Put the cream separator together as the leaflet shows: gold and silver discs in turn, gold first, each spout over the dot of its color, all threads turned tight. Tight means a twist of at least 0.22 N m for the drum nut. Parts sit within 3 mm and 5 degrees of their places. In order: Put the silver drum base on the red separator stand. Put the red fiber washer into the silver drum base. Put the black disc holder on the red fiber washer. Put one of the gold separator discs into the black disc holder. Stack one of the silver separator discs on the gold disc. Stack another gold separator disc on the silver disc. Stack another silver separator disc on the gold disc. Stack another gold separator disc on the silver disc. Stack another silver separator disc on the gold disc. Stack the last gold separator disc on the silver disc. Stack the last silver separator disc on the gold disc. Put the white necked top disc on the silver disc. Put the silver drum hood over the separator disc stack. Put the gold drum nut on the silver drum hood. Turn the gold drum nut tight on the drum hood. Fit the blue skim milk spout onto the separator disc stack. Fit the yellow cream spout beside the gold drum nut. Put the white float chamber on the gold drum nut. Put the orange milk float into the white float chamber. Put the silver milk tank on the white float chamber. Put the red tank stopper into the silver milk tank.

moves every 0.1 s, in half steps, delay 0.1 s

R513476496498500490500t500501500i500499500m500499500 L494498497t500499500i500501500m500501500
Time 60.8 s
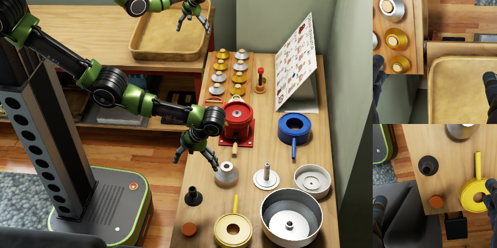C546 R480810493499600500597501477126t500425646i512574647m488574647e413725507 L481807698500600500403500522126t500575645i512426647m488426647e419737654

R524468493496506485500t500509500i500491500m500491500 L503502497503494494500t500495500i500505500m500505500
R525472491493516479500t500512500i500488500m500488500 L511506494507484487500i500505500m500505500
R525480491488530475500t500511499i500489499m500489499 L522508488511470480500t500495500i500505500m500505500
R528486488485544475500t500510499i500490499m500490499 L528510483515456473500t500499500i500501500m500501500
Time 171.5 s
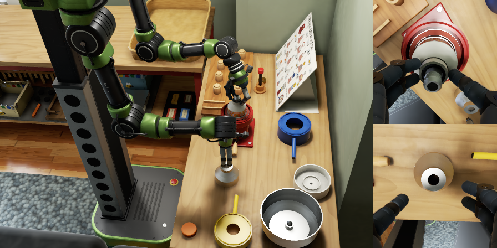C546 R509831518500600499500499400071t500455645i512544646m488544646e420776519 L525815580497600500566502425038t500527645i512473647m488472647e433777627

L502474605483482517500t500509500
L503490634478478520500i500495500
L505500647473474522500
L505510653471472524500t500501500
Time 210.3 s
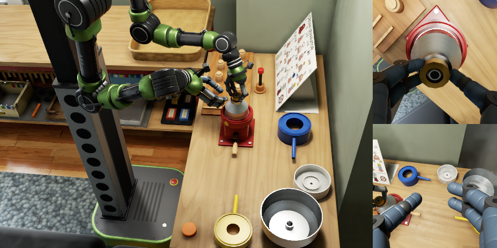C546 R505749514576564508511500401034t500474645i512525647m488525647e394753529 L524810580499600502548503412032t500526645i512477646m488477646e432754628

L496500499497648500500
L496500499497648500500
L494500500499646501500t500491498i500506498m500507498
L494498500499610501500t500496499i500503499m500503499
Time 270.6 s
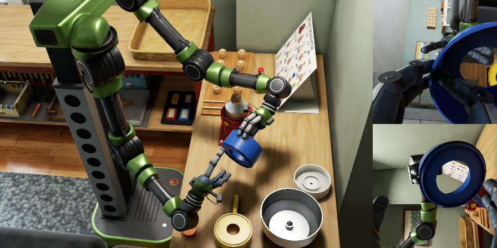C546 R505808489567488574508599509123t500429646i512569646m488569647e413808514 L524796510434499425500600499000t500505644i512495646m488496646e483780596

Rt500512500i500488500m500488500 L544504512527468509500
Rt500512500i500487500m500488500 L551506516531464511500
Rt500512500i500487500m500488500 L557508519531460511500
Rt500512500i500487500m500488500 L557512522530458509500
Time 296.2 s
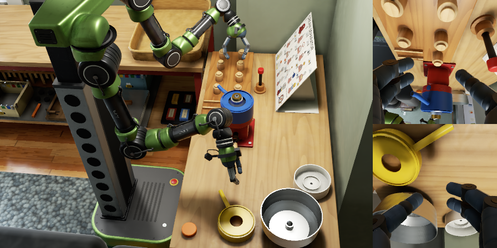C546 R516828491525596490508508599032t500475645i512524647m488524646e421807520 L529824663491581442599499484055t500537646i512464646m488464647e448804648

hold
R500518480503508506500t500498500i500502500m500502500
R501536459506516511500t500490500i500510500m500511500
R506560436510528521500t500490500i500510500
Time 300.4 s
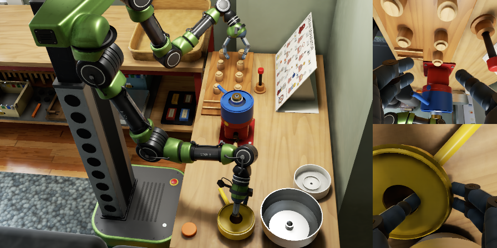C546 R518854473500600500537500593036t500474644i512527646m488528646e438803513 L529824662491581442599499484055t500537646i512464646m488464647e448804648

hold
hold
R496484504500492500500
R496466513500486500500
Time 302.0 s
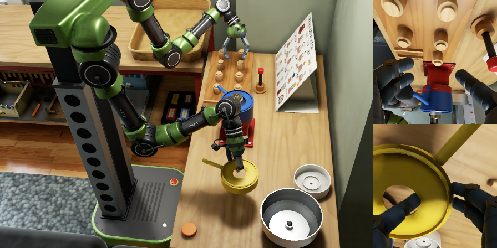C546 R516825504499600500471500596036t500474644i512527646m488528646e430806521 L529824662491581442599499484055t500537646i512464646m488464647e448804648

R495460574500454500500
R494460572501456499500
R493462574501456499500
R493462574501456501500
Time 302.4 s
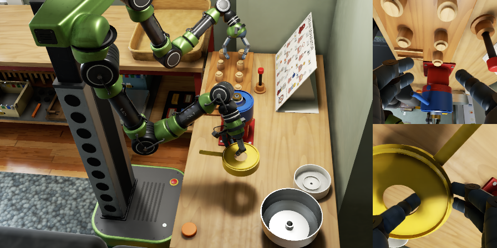C546 R516817517499600500447500585036t500474644i512527646m488528646e430806524 L529824662491581442599499484055t500537646i512464646m488464647e448804648

R494462575501454501500
R495464576501454501500
R494464578500454500500
R493464576500456500500
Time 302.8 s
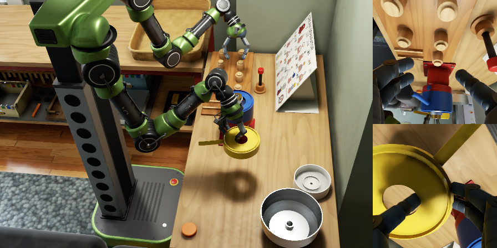C546 R515811530499600500426499567036t500474644i512527646m488528646e431805527 L529824663491581442599499484055t500537646i512464646m488464647e448804648

R491464578500456500500
R493462579501456499500
R494462581503456500500
R494462584501456501500
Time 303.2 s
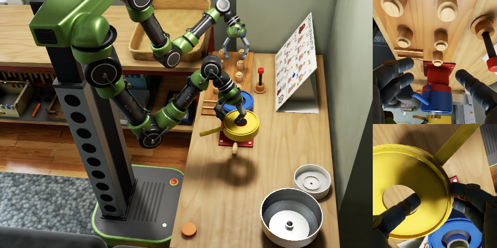C546 R514805544499600499411499545036t500474644i512527646m488528646e433804530 L529824663491581442599499484055t500537646i512464646m488464647e448804648

R494460586501454501500
R491462589500454500500
R491464592500456500500
R492472595500456500500
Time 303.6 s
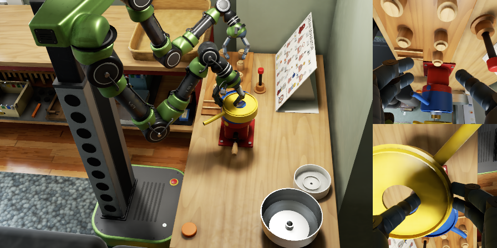C546 R514798559498600499402499520036t500474644i512527646m488528646e438802536 L529824663491581442599499484055t500537646i512464646m488464647e448804648

R493482591500460500500
R494496584501464499500
R495514562501474499500
R494528541503482500500
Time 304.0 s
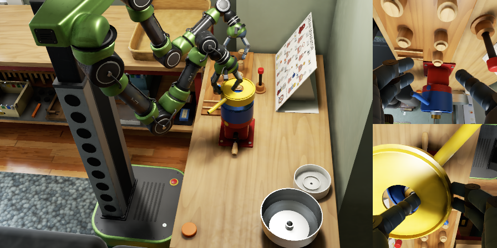C546 R513795575499600498400499496036t500474644i512527646m488528646e441800542 L529824663491581442599499484055t500537646i512464646m488464647e448804648

R495524520501490501500
hold
hold
R497502500
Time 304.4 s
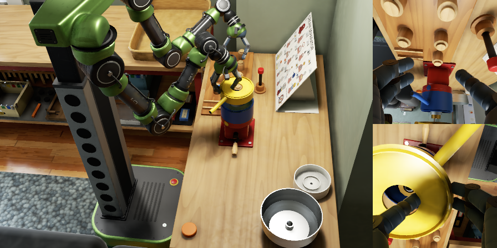C546 R513799578498600499401498490036t500474644i512527646m488528646e439800543 L529824662491581442599499484055t500537646i512464646m488464647e448804648

hold
R496502499500500497500
R496500499
hold
hold
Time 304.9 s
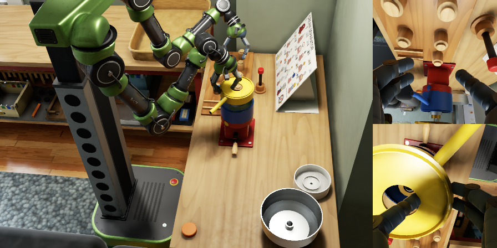C546 R513799579499600499400499490036t500474644i512527646m488528646e439800543 L529824663491581442599499484055t500537646i512464646m488464647e448804648

R499518499t500524491i500477492
R500536497
R497548497
R497548497
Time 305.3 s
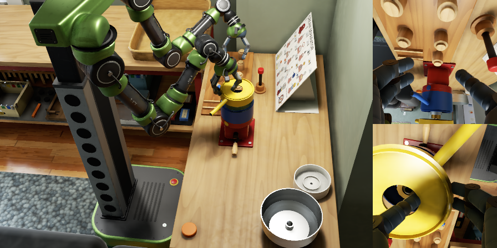C546 R513802579499600499400499490036t500474644i512527646m488528646e438801542 L529824663491581442599499484055t500537646i512464646m488464647e448804648

R496534499
hold
hold
R497502500
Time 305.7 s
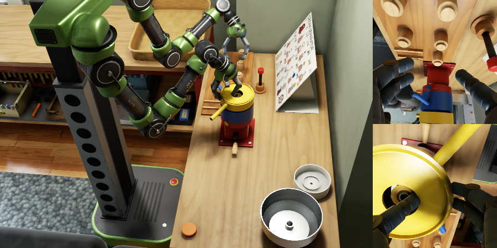C546 R513808578499600499400499490036t500474644i512527646m488528646e435803540 L529824663491581442599499484055t500537646i512464646m488464647e448804648

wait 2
R496504499
hold
R496506499
Rt500519494i500482494m500483495
Rt500506499i500494499m500494499
R499506499500502503500t500499500i500501500m500501500
Rt500498500i500502500m500502500
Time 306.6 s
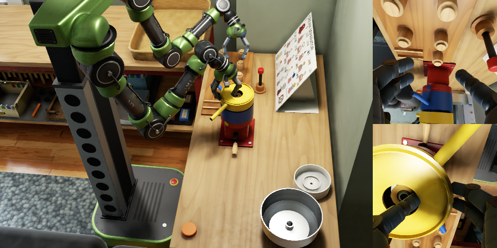C546 R513808578500600499400499490038t500473644i512528647m488529646e434803539 L529824663491581442599499484055t500537646i512464646m488464647e448804648

R499506499499500501500t500497500i500502500m500502500
Rt500495501i500503500m500503500
Rt500491502i500505500m500504500
R497494497t500489502i500504500
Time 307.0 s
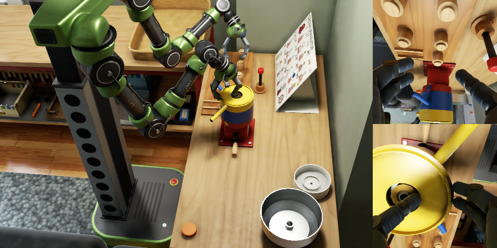C546 R513808579499600499400499491042t500473644i512532647m488532646e434803540 L529824663491581442599499484055t500537646i512464646m488464647e448804648

R497480497t500488502
R506460491500502500500t500491501
R515444481501506499500
R542448451501512499500t500501500
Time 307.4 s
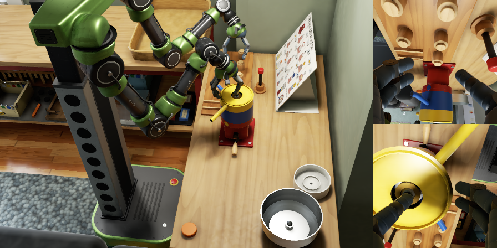C546 R514803578499600499400499491057t500461646i512535647m488535646e436802541 L529824663491581442599499484055t500537646i512464646m488464647e448804648

R570466420500518497500t500504500
R592492394500522497500
R602514384500524494500t500504500i500496500m500496500
R604532381500526494500t500511500i500488500m500488500
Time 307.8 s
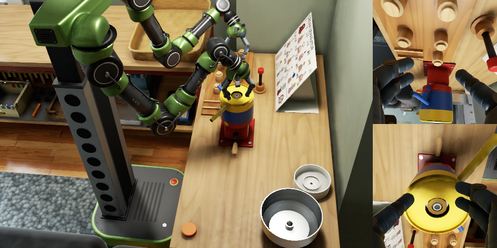C546 R526798565500600499400500502054t500463646i512535647m488535646e445799540 L529824663491581442599499484055t500537646i512464646m488464647e448804648

R603544382498526493500t500512500i500488500
R602552384498528493500t500504499i500498499m500498500
R600560385498528493500t500512496i500491497m500491498
R600566388498528493500t500504499i500497500m500498500
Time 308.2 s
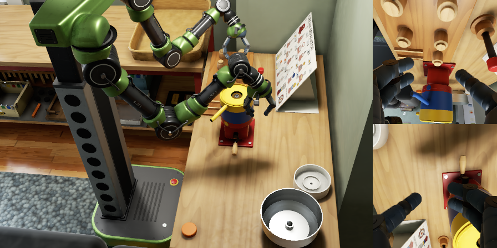C546 R545806545503600499402503518035t500473645i512526646m488526646e451797533 L529824663491581442599499484055t500537646i512464646m488464647e447804648

R597574391498528493500t500513497i500490498m500491498
R593582395498528493500t500498502i500500501m500500501
R588590398498528493500t500504499i500496499m500495499
R579600407498526493500t500494502i500503501m500503501
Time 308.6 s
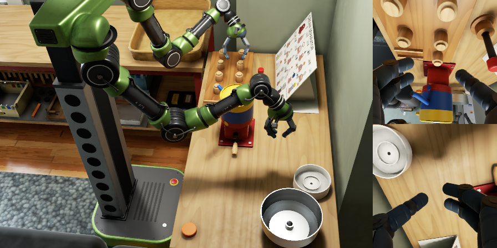C546 R562818526505600498406505534021t500481644i512519645m488520646e458794527 L529824662491581442599499484055t500537646i512464646m488464647e447804648

R571606418498524493500i500503501
R550602440497518494500m500503501
R531590463497514494500
R511560483
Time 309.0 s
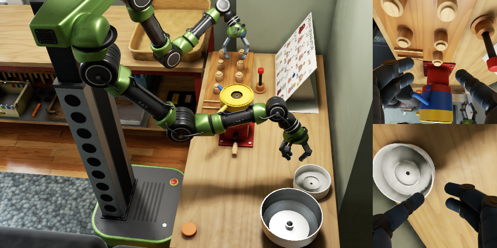C546 R574835513507600496412508546027t500477645i512521646m488521646e465789523 L529824662491581442599499484055t500537646i512464646m488464647e447804648

hold
hold
hold
R497502500
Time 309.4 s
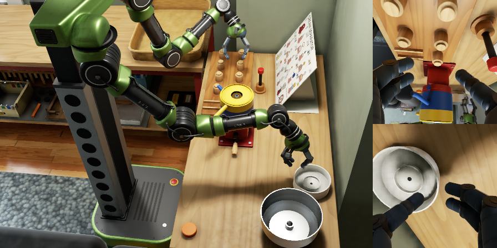C546 R575841512508600495413509548028t500477645i512522646m488522646e465788522 L529824663491581442599499484055t500537646i512464646m488464647e447804648

hold
hold
hold
R494518500t500505500i500496500m500496500
R494536500
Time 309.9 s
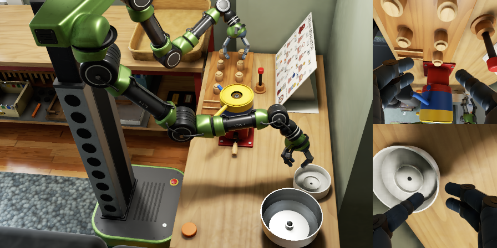C546 R576841512508600495413510548028t500477645i512522646m488522646e465788522 L529824662491581442599499484055t500537646i512464646m488464647e447804648

R493558499t500505500i500496500m500496500
R494568497t500503499
R494568497t500511496i500492498m500491498
R494558497t500503499i500498499m500498499
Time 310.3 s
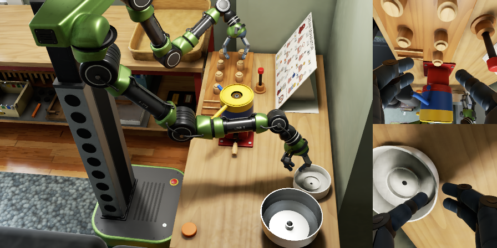C546 R575849512508600495413509548018t500482645i512518646m488518646e466788522 L529824663491581442599499484055t500537646i512464646m488464647e447804648

R494536500t500510496i500492497m500492497
Rt500500502i500498501m500498501
Ri500499502m500499502
Rt500493503i500500502m500499502
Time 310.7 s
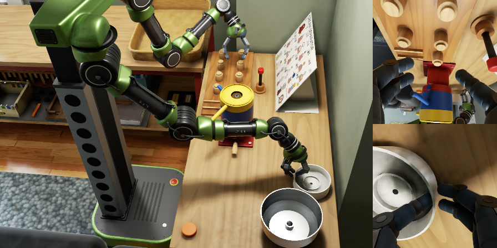C546 R575857512508600495413509548003t500491642i512511644m488511645e467788522 L529824662491581442599499484055t500537646i512464646m488464647e447804648

R494498497i500497501m500497501
Ri500495500m500495500
Ri500495500m500495500
Ri500495500m500495500
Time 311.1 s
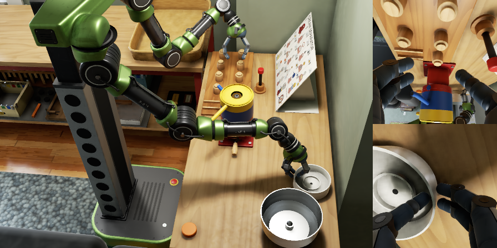C546 R575857512508600495413509548008t500484645i512510647m488509647e466788522 L529824663491581442599499484055t500537646i512464646m488464647e447804648

Rt500510496i500493497m500493497
Rt500521490i500485492m500485492
Rt500529483i500479487m500479487
Rt500524486i500482489
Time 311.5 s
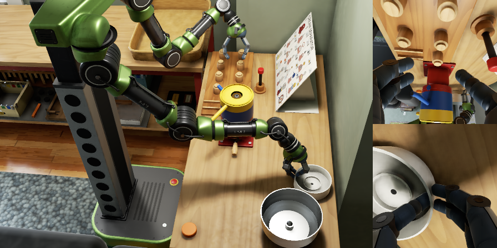C546 R575857512508600495413509548000t500490643i512503645m488503645e466788522 L529824663491581442599499484055t500537646i512464646m488464647e447804648

Ri500482490
R497496497
hold
hold
hold
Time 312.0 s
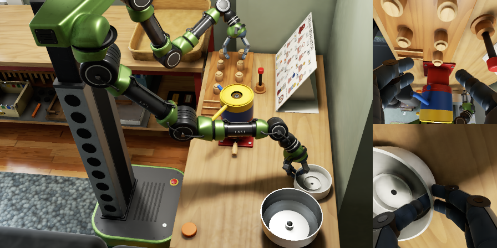C546 R576857512508600495413509548000t500491642i512502644m488502644e467787522 L529824663491581442599499484055t500537646i512464646m488464647e447804648

hold
R493496499
R493484499
R494470500
R496458499
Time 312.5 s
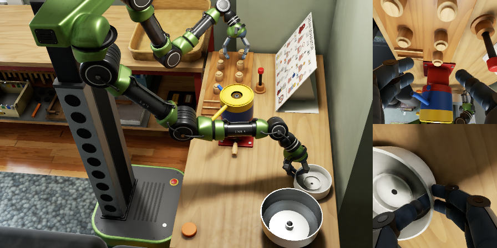C546 R576856512508600495413509548000t500491642i512502644m488502644e467788522 L529824662491581442599499484055t500537646i512464646m488464647e447804648

R496458499
R496470499
hold
hold
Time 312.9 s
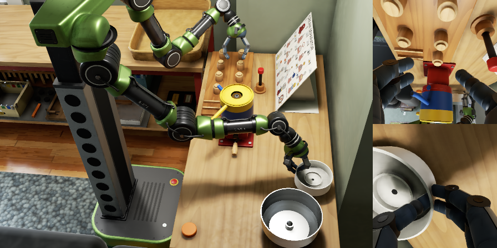C546 R576850512508600495413509548000t500491642i512502644m488502644e466788522 L529824663491581442599499484055t500537646i512464646m488464647e447804648

hold
R492478503
R486458509500496497500
R475438520500494497500
R464426529501490499500
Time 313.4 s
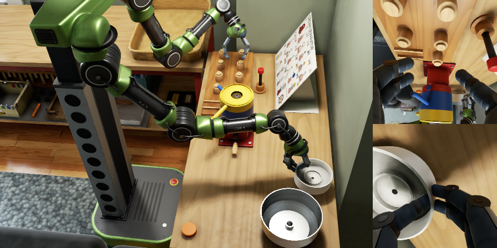C546 R575847512508600495413510547000t500491642i512502644m488502644e465789522 L529824662491581442599499484055t500537646i512464646m488464647e447804648

R453418543500488500500
R444414552500486500500
R437416559499486499500
R432416562499486499500
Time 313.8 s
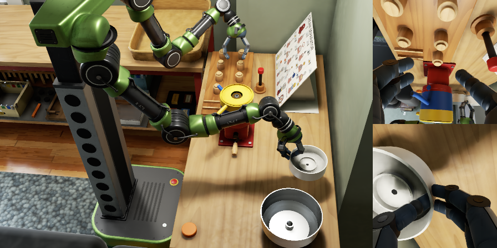C546 R568834519509599496410510542000t500491642i512502644m488502644e458793524 L529824662491581442599499484055t500537646i512464646m488464647e447804648

R429420565500484500500
R426422568500484500500
R425426569500484500500
R426428570500484500500
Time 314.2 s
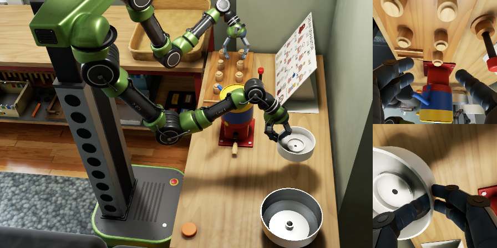C546 R557820530510599496406511533000t500491642i512502644m488502644e451797527 L529824663491581442599499484055t500537646i512464646m488464647e447804648

R425430572500482500500
R423432573500482500500
R420434573500482500500
R420436573500482500500
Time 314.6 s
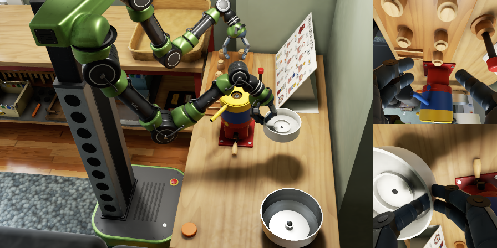C546 R544807542511599497404511524000t500491642i512502644m488502644e447799531 L529824663491581442599499484055t500537646i512464646m488464647e447804648

R421438576500484500500
R419442578500484500500
R418446579500484500500
R415450579500484500500
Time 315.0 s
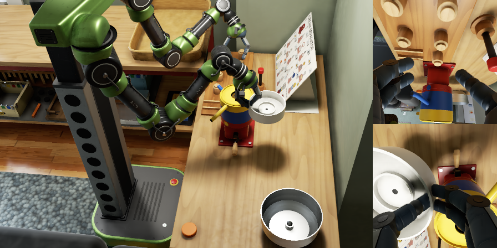C546 R531796555512599498402512514000t500491642i512502644m488502644e444800536 L529824663491581442599499484055t500537646i512464646m488464647e448804648

R414456580500484500500
R414464580500486500500
R421482576500486500500
R429500568500488500500
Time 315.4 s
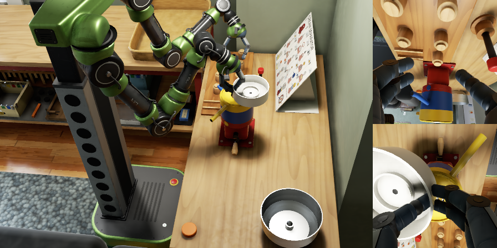C546 R517789569512599499401512505000t500491642i512502644m488502644e441800542 L529824663491581442599499484055t500537646i512464646m488464647e448804648

R447522549500490500500
R464536532
R480530514501496499500
R490518504
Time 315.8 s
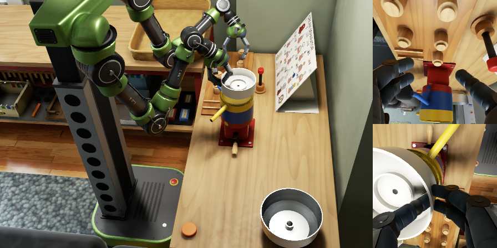C546 R507790578512599500401512499000t500491642i512502644m488502644e435802543 L529824663491581442599499484055t500537646i512464646m488464647e448804648

hold
hold
hold
R496516499500500497500
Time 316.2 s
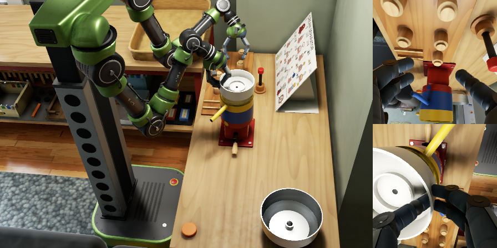C546 R507793579512599500401512498000t500491642i512502644m488502644e433802542 L529824662491581442599499484055t500537646i512464646m488464647e448804648

R497530497501500496500
R497542497
R496540499
R496530499500500497500
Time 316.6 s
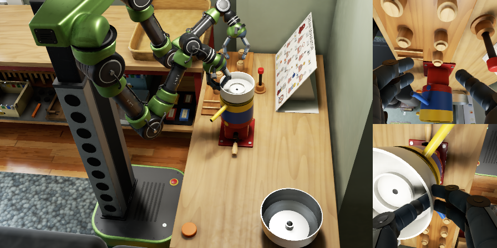C546 R507797579513599501401513498000t500491642i512502644m488502644e430804540 L529824663491581442599499484055t500537646i512464646m488464647e448804648

hold
hold
R497500500
hold
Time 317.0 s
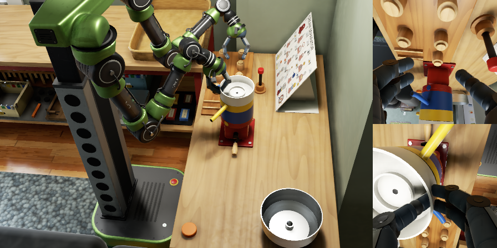C546 R506800579514599501401514498000t500491642i512502644m488502644e427805538 L529824663491581442599499484055t500537646i512464646m488464647e448804648

hold
R497500500500502500500t500512495i500491496m500490495
Rt500499500i500499500m500499500
Rt500499500i500501500m500501500
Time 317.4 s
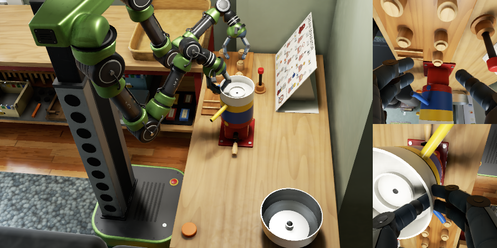C546 R507800579514599501401514499000t500491643i512503644m488502645e428805538 L529824663491581442599499484055t500537646i512464646m488464647e448804648

R497496497t500498500i500503500m500503500
R497476494500502500500t500498500i500504500m500504500
R498452484500506500500t500491500i500513500m500513500
R501442448500512503500t500487501i500515501m500515501
